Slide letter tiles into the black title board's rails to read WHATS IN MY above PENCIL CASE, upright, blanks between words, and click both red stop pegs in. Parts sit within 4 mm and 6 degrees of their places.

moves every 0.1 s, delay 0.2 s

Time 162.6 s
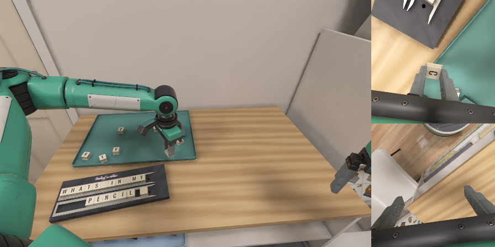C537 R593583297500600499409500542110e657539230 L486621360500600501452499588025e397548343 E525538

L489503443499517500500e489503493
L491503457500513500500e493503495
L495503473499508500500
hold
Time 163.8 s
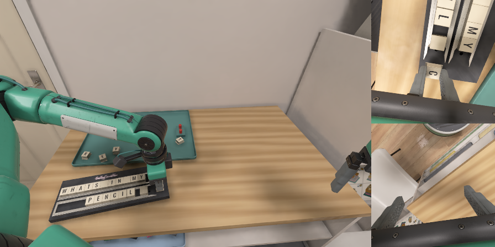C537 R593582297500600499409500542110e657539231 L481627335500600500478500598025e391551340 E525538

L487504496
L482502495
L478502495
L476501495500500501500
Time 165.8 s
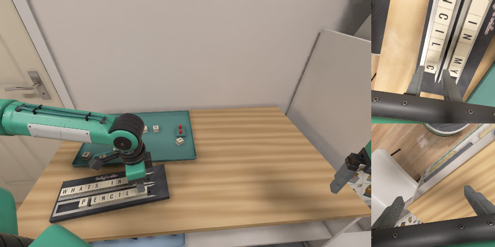C537 R593583297500600499409500542110e657539231 L466621334500600500462500593032e375553327 E525538

L479499526500452500500
L479499525501453500500
L480499525501453500500e492501489
L480499525500452500500e493500491
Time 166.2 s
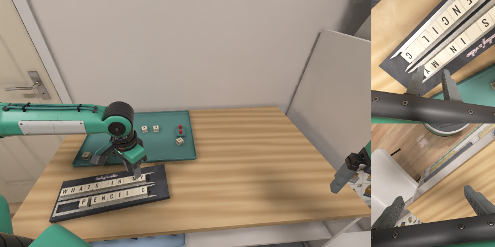C537 R593583297500600499409500542110e657539231 L458621345500600500413500549032e370555320 E525538

L480499526500452500500e494500492
L479499525500453500500
L480499525501453500500
L480499525501452500500
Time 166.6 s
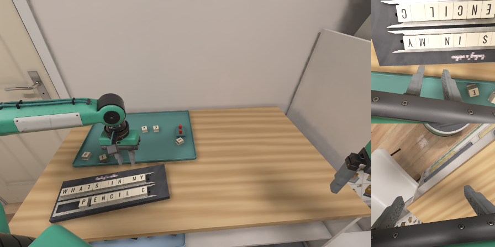C537 R593583297500600499409500542110e657539231 L450620356500600500401500483032e367555316 E525538

L480499525501452500500
L480499525500453500500
L480500525500452500500
L480501525501453500500
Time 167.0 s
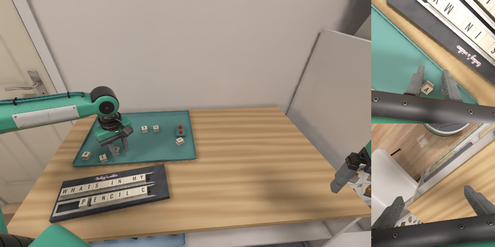C537 R593583297500600499409500542110e657539231 L441621367500600500435500424032e365557314 E525538

L480502525501453500500
L482503522500458500500e504496503
L488502516500470500500
L493501509501482501500
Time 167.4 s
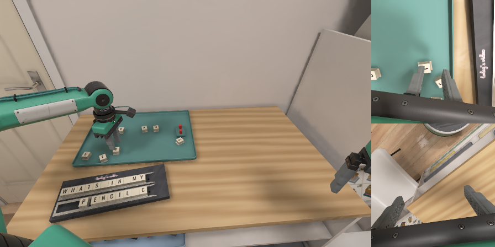C537 R593583297500600499409500542110e657539231 L433622377500600499496499400032e366557314 E525538

hold
hold
hold
hold
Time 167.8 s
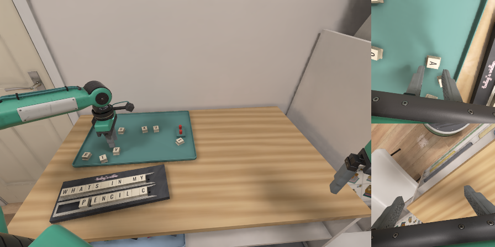C537 R593583297500600499409500542110e657539231 L431623380500600500512500401032e366557315 E525538

hold
L501498499
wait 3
L500506499500499500500
L500513499
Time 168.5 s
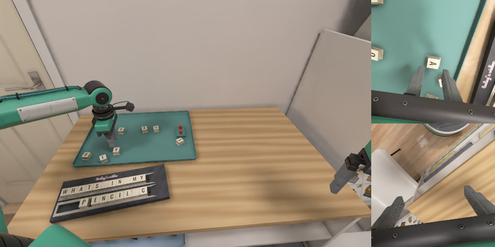C537 R593583297500600499409500542110e657539231 L431623380500600500512500401032e366556315 E525538

L501520500
L501521499
L501518499
L500512498
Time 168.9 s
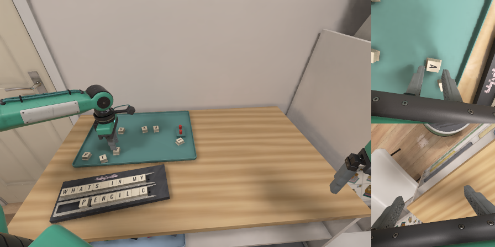C537 R593583297500600499409500542110e657539231 L431629380499600500513500401032e367557316 E525538

L500505499
hold
L500499499
hold
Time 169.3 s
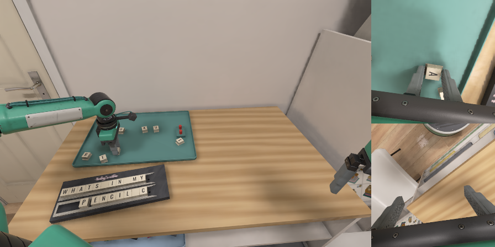C537 R593583297500600499409500542110e657539231 L431634380499600500513500401032e367558317 E525538

L500499499500500499468
hold
hold
hold
L500497499
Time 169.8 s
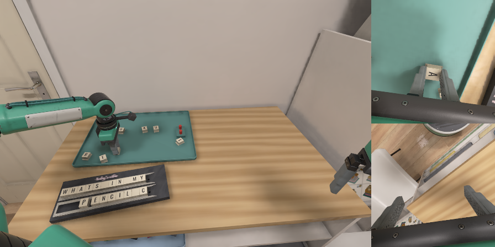C537 R593583297500600499409500542110e657539231 L431634380500600500513500401025e367558316 E525538

L500487499
L501476498500501500500
L505471494500507501500
L510473490500516501500
L518481483500530500500
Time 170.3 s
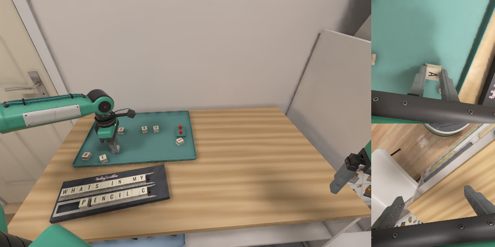C537 R593583297500600499409500542110e657539230 L431628380500600500511500401025e366557315 E525538

L525490477500542500500
L528496475500547500500e506496507
L528499474500548500500e508494509
L527499474500547500500
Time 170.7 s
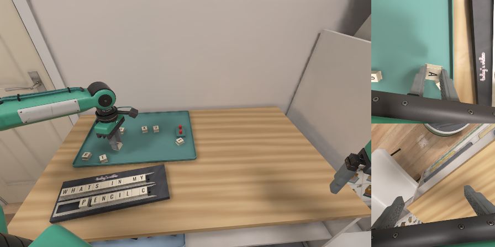C537 R593583297500600499409500542110e657539231 L439622373500600501464500407025e367556316 E525538

L527499474500547500500
L528499474499548500500
L528499474499548500500
L528499474500548500500
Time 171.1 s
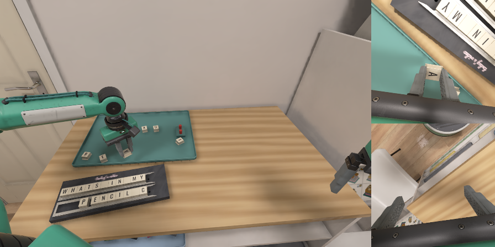C537 R593583297500600499409500542110e657539231 L451621362500600501413500450025e370555320 E525538

L528499474500548500500e515493517
L527499474500547500500e518492518
L527499474500547500500e520493519
L527500474500548500500e522495520
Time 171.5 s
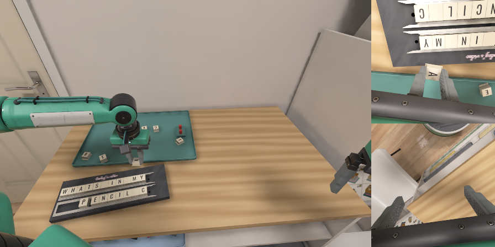C537 R593583297500600499409500542110e657540231 L463622352500600500402500518025e376553327 E525538

L528501475499548500500e524494522
L527503475499548500500e527495522
L526503475500546500500
L521502480500536500500
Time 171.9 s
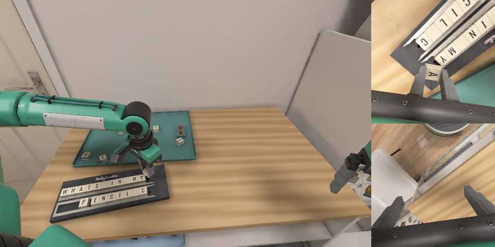C537 R593583297500600499409500542110e657540231 L474622342500600500436500576025e385550335 E525538

L514502486500524500500
L506502493500512499500
L502500497
hold
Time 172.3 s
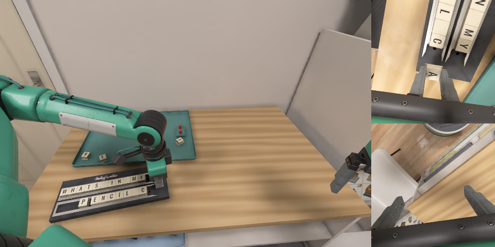C537 R593583297500600499409500542110e657539231 L482623335499600500477500597025e391550340 E525538

hold
L499507499
L498514499
L496516498
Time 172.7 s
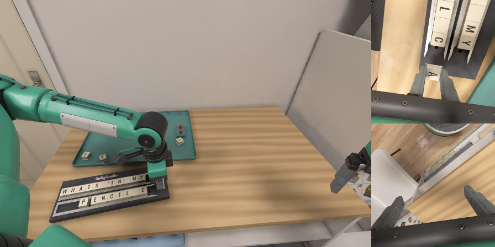C537 R593583297500600499409500542110e657539231 L482623335500600500478500598025e391550340 E525538

L494513498
L491508497
L487504496
L482501495
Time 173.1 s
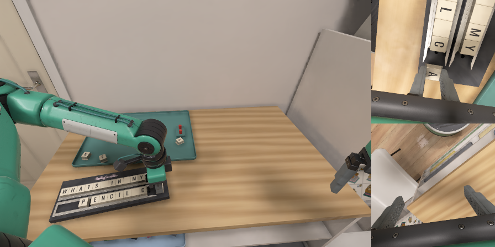C537 R593583297500600499409500542110e657539230 L480630334500600500478500597025e390553339 E525538

L478501494e481501484
L477500494
L480499495
L487499497
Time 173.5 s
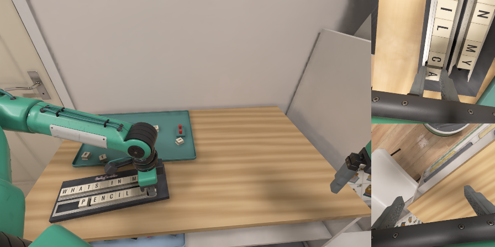C537 R593583297500600499409500542110e657539231 L473630333501600500478500598025e381554333 E525538

hold
L500499499500500501500
hold
hold
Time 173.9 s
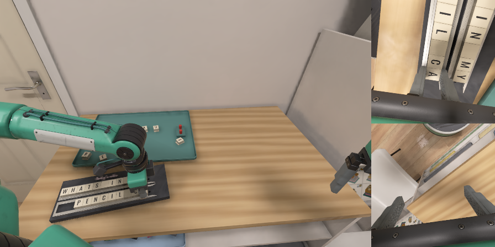C537 R593583297500600499409500542110e657539231 L469630332500600500478500597025e378554330 E525538

L499499499500500500510
L499499499500500500507
hold
hold
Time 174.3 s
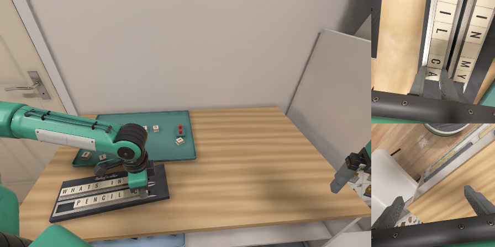C537 R593583297500600499409500542110e657539231 L468630332500600500478500597034e378554330 E525538

L501498499
L500492499
L500484500500499500500
L503477507500492500500
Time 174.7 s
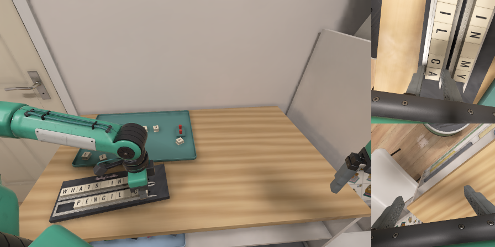C537 R593583297500600499409500542110e657539231 L469629332500600500478500597032e378554330 E525538

L508476517500483500500
L515484532500471500500
L520494544500460500500e524489520
L523499551501454500500
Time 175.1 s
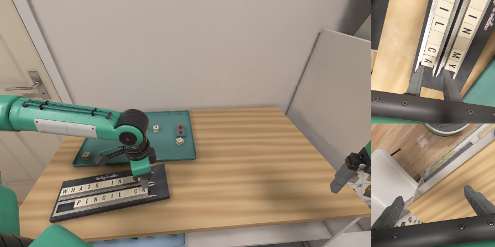C537 R593583297500600499409500542110e657539231 L472621339500600500456500590032e381551332 E525538

L523499552501453500500
L523499550500453499500
L522499550501453499500e532496520
L522500551501453500500e534495520
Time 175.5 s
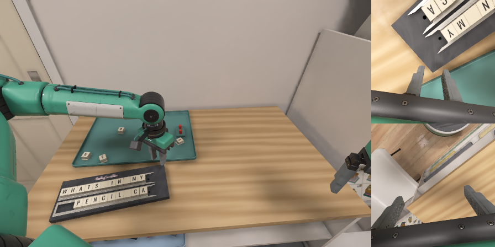C537 R593583297500600499409500542110e657539230 L481620360500600499410500543032e392549341 E525538

L523501551501453500500e534499519
L523502550501453500500e535502518
L522503548501455500500e537501517
L517503538501465500500e531501513
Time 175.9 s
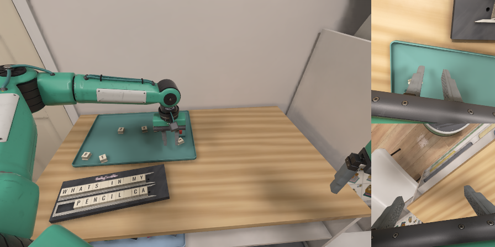C537 R593583297500600499409500542110e657539230 L490621382500600499403499476032e406548348 E525538

L511503525501477499500e520503508
L504502512501488499500e511501504
L501500503e505502502
Le503500501
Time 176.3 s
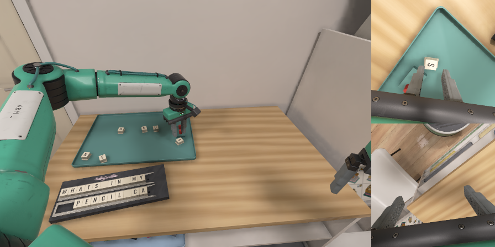C537 R593583297500600499409500542110e657539230 L495622394500600500419500441032e415547352 E525538

hold
hold
L499506500
L499513500
